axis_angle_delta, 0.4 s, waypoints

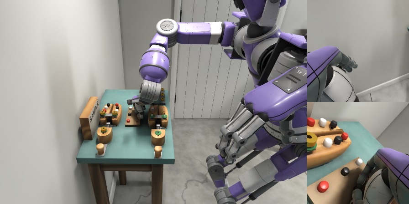R 515 -88 11, 2 -6 -100, 38 -92 6, 3, tips 18 33 106, 18 58 108, 7 44 72, -10 40 64. L 269 441 332, 0 0 -100, -98 -18 0, 96, tips 15 12 123, 21 -106 124, 4 -106 125, -13 -107 122. Base. Camera 438 709 573, 1 -85 -52, -100 -1 0

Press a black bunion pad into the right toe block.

right position: -0.6 -0.1 3.6; rotation: 0.93 -0.34 -0.12 0.3; gripper: 0.0; thumb: 0.0 0.5 -0.2; index: 0.1 -0.7 -0.2; middle: 0.0 0.0 -0.4; ring: 0.0 0.0 -0.4
left position: 0.0 0.0 0.0; rotation: -0.44 -0.15 -0.88 0.5
base: 0.0 0.0 0.0
